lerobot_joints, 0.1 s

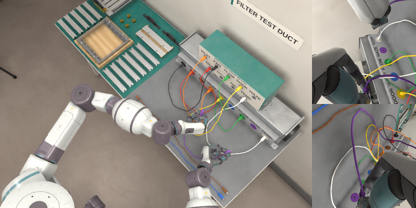R joints 131 57 -95 110 46 -46 -33, 888 -254 132, 81 -40 -42, 28 90 -32, 0, tips 20 44 153, 24 73 155, 9 56 78. L joints 128 25 -84 100 29 -65 -1, 919 -54 224, 81 38 -46, -43 90 -2, 0, tips 20 -44 153, 26 -72 155, 9 -55 78. Torso joints 269. Base. Camera 546 -370 1479, 18 37 -91, 75 -65 -12
{"right_j1.pos": 131.5, "right_j2.pos": 57.4, "right_j3.pos": -95.5, "right_j4.pos": 110.2, "right_j5.pos": 45.9, "right_j6.pos": -45.9, "right_j7.pos": -32.6, "right_grip.pos": 0, "right_thumb_x.pos": 20.1, "right_thumb_y.pos": 44.5, "right_thumb_z.pos": 152.9, "right_index_x.pos": 24.0, "right_index_y.pos": 73.0, "right_index_z.pos": 154.8, "right_middle_x.pos": 8.7, "right_middle_y.pos": 55.8, "right_middle_z.pos": 78.3, "left_j1.pos": 128.1, "left_j2.pos": 25.4, "left_j3.pos": -83.7, "left_j4.pos": 99.9, "left_j5.pos": 29.3, "left_j6.pos": -64.6, "left_j7.pos": -0.6, "left_grip.pos": 0, "left_thumb_x.pos": 19.9, "left_thumb_y.pos": -43.8, "left_thumb_z.pos": 152.9, "left_index_x.pos": 25.8, "left_index_y.pos": -71.8, "left_index_z.pos": 154.7, "left_middle_x.pos": 9.1, "left_middle_y.pos": -55.5, "left_middle_z.pos": 78.3, "t1.pos": 268.7, "forward.pos": 0.0, "left.pos": 0.0, "turn_left.pos": 0.0}

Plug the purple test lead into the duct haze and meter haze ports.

{"right_j1.pos": 133.6, "right_j2.pos": 55.6, "right_j3.pos": -98.2, "right_j4.pos": 103.9, "right_j5.pos": 58.6, "right_j6.pos": -38.8, "right_j7.pos": -48.3, "right_grip.pos": 0, "right_thumb_x.pos": 23.4, "right_thumb_y.pos": 65.0, "right_thumb_z.pos": 145.9, "right_index_x.pos": 27.1, "right_index_y.pos": 53.1, "right_index_z.pos": 147.6, "right_middle_x.pos": 8.7, "right_middle_y.pos": 55.6, "right_middle_z.pos": 78.9, "left_j1.pos": 129.7, "left_j2.pos": 22.6, "left_j3.pos": -83.1, "left_j4.pos": 94.6, "left_j5.pos": 35.7, "left_j6.pos": -55.9, "left_j7.pos": -7.9, "left_grip.pos": 0, "left_thumb_x.pos": 23.4, "left_thumb_y.pos": -64.5, "left_thumb_z.pos": 146.0, "left_index_x.pos": 27.4, "left_index_y.pos": -52.2, "left_index_z.pos": 147.7, "left_middle_x.pos": 9.0, "left_middle_y.pos": -55.2, "left_middle_z.pos": 78.5, "t1.pos": 268.0, "forward.pos": 0.1, "left.pos": 0.0, "turn_left.pos": 0.0}
